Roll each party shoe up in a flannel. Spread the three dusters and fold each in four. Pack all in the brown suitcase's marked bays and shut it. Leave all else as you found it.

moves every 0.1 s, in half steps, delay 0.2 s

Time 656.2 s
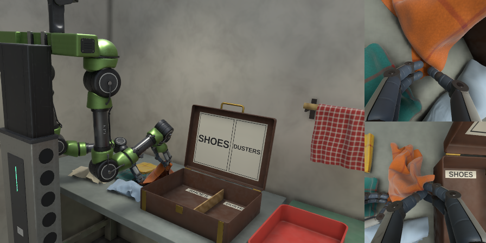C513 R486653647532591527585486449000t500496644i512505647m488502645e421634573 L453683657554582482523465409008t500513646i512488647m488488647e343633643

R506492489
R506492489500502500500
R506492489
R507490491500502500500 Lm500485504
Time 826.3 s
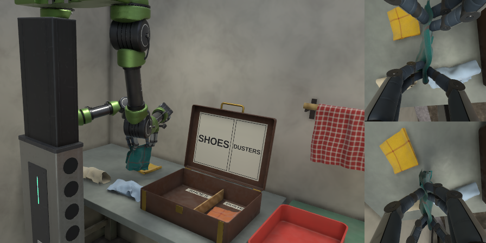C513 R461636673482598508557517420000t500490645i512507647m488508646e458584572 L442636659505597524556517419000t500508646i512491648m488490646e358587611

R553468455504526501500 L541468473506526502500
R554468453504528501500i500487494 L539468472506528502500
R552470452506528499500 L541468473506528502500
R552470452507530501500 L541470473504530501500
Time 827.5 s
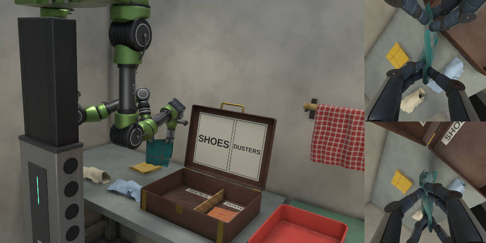C513 R490621648491596526508526404000t500491645i512507648m488508647e450587547 L466621646519594528508527404000t500508646i512491647m488491645e375586619

R552492446502532497500 L552492472503532500500
R552494446501530498500 L554494473501530498500
R552494449501530498500 L554494473501530498500
R552496449500530497500t500512495i500488495m500491496 L555494474501530498500
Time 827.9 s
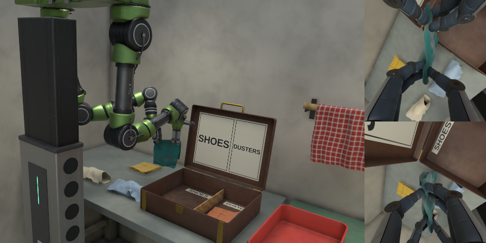C513 R499620639497596529490529405000t500491645i512507648m488508647e445587542 L476620641524594525489529405000t500508646i512491647m488491645e383585620

R551496451500530497500t500508496i500491496m500494497 L554496473501530498500
R549496452500528497500t500506497i500493497m500495498 L554496473501528498500
R547496453500526497500 L554496473501526498500
R547496453500524497500 L552496472500522500500
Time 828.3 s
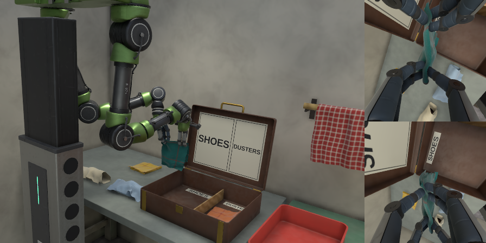C513 R509619631503596529474529408000t500491645i512507648m488509647e442586540 L486619637529593521473529408000t500508646i512491647m488491645e392582621

R545496454500522497500 L552496472498520499500
R546496457501518498500 L549496472498518499500
R545496459500516497500 L548496471500516497500
R542496459498516499500 L546498473501516498500
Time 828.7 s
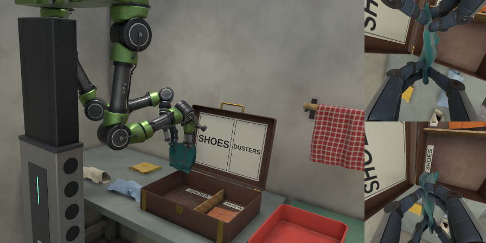C513 R517619623508595529461529413000t500490645i512507648m488509647e439586539 L495619632531593517461529413000t500508646i512491647m488491645e401579622

R539496462498514499500 L545498471501514498500
R537496463498514499500 L542498472500514500500
R535498464498512499500 L541496473498512499500
R535498464498510499500 L540496475498510499500
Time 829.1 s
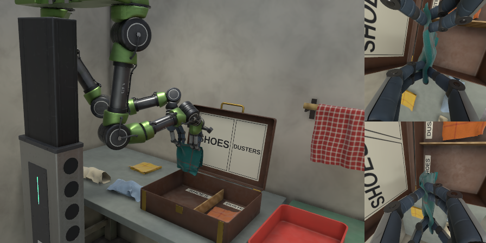C513 R525618616511595528454529416000t500491645i512507648m488509647e438586541 L504618627533593515453530417000t500508646i512491647m488491645e408575621

R534498466501510498500 L537496475498510499500
R532498469501508498500 L534498476500508500500
R530498470500508500500 L531498476501508498500
R528496474498506499500 L530498478501506498500
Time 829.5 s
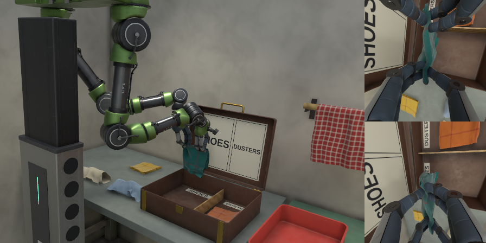C513 R532618610513595527449530420000t500491645i512507648m488509647e439586543 L512618622534593512448529420000t500508646i512491647m488491645e415571620

R526496472498506499500 L527498478498506499500
R524496476498506499500 L525496481498504499500
R520498477 L521498483
R513498487 L513498487500502500500
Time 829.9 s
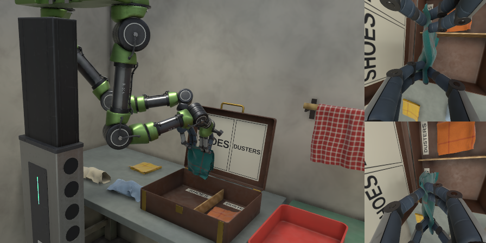C513 R537618605514595526446530421000t500491645i512507648m488509647e441587545 L517618618535593510445530422000t500508646i512491647m488491645e421567619

L505498494500502500500
R500498497
hold
hold
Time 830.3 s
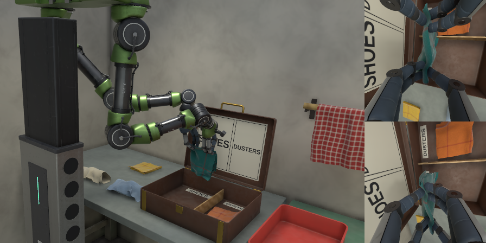C513 R540618603514596526445529422000t500491645i512507648m488509647e442587546 L520618616535593510444529423000t500508646i512491647m488491645e424564618

hold
L496498499
B500494500
B500482500
Ri500492497 B500469500
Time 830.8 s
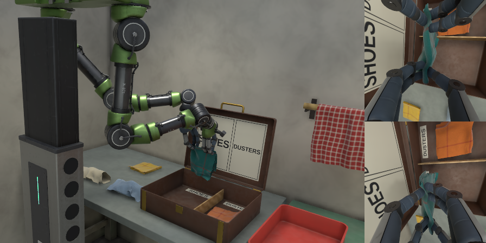C513 R540618603514596526445529422000t500491645i512507648m488509647e442587546 L520618616535593510444529423000t500508646i512491647m488491645e424564618

Rt500508497m500493498 B500459500
Rt500510496i500490496m500492497 B500452499
Rt500511495i500489495 B500448499
Rt500512495m500491496 B499448500
